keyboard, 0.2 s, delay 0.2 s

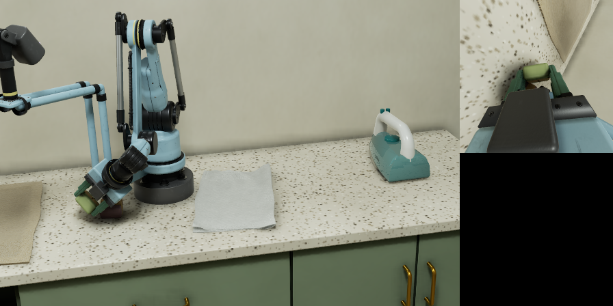R -367 784 1648, -61 66 44, -63 -74 24, 51. Camera 844, -1 38 93, 100 4 0

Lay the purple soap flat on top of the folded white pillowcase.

> d7 f3 s2 i3 q2 l5 x9
